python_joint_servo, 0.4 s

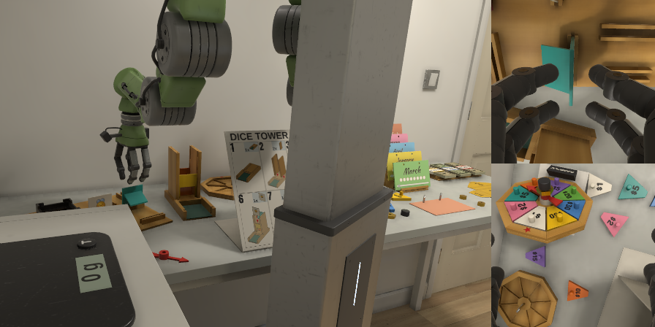R joints 74 -44 74 99 125 141 -117, 174 -530 314, 9 -33 -94, -97 18 -16, 126, tips 18 -74 147, 18 74 147, -18 74 147, -18 -74 147. L joints -24 1 38 58 140 117 -22, 494 17 106, 3 0 -100, 99 -11 3, 24, tips 19 20 147, 18 -20 147, -18 -20 147, -18 20 146. Torso joints 847. Base. Camera -418 687 460, 59 -77 -26, -78 -62 6
right.servo_j([1.300, -0.763, 1.297, 1.722, 2.188, 2.462, -2.046])
right.gripper.move(0.126)
right.move_thumb(0.018, -0.074, 0.147)
right.move_index(0.018, 0.074, 0.147)
right.move_middle(-0.018, 0.074, 0.147)
right.move_ring(-0.018, -0.074, 0.147)
left.servo_j([-0.415, 0.013, 0.665, 1.015, 2.448, 2.042, -0.383])
left.gripper.move(0.024)
left.move_thumb(0.019, 0.020, 0.147)
left.move_index(0.018, -0.020, 0.147)
left.move_middle(-0.018, -0.020, 0.147)
left.move_ring(-0.018, 0.020, 0.146)
torso.move(0.847)
base.move(0.000, 0.000, 0.000)

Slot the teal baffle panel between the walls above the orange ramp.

left.servo_j([-0.414, 0.031, 0.618, 1.000, 2.482, 1.979, -0.350])
